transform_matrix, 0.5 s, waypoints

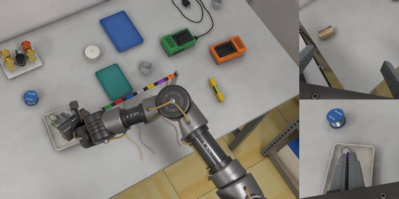R 639 106 89, 71 26 -65, 34 -94 0, 2. L 283 542 204, 80 -28 -52, -54 -72 -43, 110. Camera 27 201 1511, 36 -26 -90, -39 -91 10
right matrix: 0.612 0.345 0.712 0.639 0.227 -0.939 0.260 0.106 0.758 0.002 -0.652 0.089; gripper: 0.002
left matrix: 0.258 -0.539 0.802 0.283 -0.628 -0.725 -0.285 0.542 0.735 -0.430 -0.525 0.204; gripper: 0.110

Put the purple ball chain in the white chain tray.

right matrix: 0.643 0.344 0.684 0.626 0.237 -0.939 0.250 0.104 0.729 0.001 -0.685 0.033; gripper: 0.000
left matrix: 0.257 -0.538 0.802 0.283 -0.627 -0.725 -0.285 0.541 0.735 -0.430 -0.524 0.204
